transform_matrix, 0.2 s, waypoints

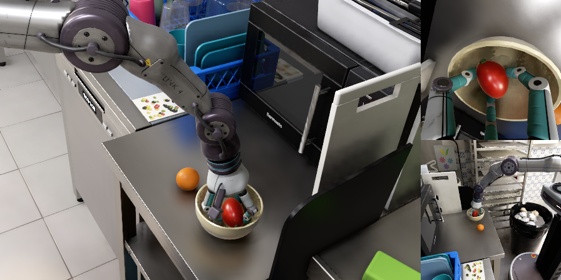R 525 -253 42, 22 -12 -97, -19 97 -16, 46, tips 0 -29 123, 27 15 123, -25 15 123. Camera 102 -719 733, 46 62 -64, 84 -54 8
matrix: -0.957 -0.190 0.219 0.525 -0.220 0.968 -0.120 -0.253 -0.189 -0.163 -0.968 0.042; gripper: 0.046; thumb: 0.000 -0.029 0.123; index: 0.027 0.015 0.123; middle: -0.025 0.015 0.123

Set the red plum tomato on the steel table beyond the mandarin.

matrix: -0.957 -0.189 0.219 0.528 -0.219 0.968 -0.121 -0.254 -0.189 -0.164 -0.968 0.076; gripper: 0.031; thumb: 0.000 -0.020 0.120; index: 0.015 0.009 0.119; middle: -0.014 0.009 0.119
